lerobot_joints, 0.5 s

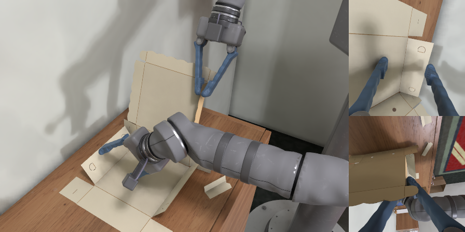R joints 110 29 -109 113 -113 61 -156, 529 8 1025, 33 35 -88, -74 68 -1, 0. L joints 63 22 -72 66 78 -48 -80, 751 32 847, 52 -48 -71, 52 -48 70, 84. Camera 712 566 1426, -15 -76 -63, -98 20 0
{"right_j1.pos": 109.8, "right_j2.pos": 28.9, "right_j3.pos": -108.8, "right_j4.pos": 113.0, "right_j5.pos": -113.0, "right_j6.pos": 61.3, "right_j7.pos": -155.6, "right_grip.pos": 0, "left_j1.pos": 62.5, "left_j2.pos": 21.5, "left_j3.pos": -72.0, "left_j4.pos": 66.0, "left_j5.pos": 77.9, "left_j6.pos": -48.1, "left_j7.pos": -79.6, "left_grip.pos": 68}

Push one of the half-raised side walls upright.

{"right_j1.pos": 110.3, "right_j2.pos": 29.6, "right_j3.pos": -108.8, "right_j4.pos": 113.8, "right_j5.pos": -112.3, "right_j6.pos": 61.8, "right_j7.pos": -156.0, "right_grip.pos": 24, "left_j1.pos": 61.8, "left_j2.pos": 21.3, "left_j3.pos": -72.0, "left_j4.pos": 65.4, "left_j5.pos": 77.5, "left_j6.pos": -46.9, "left_j7.pos": -80.3, "left_grip.pos": 68}
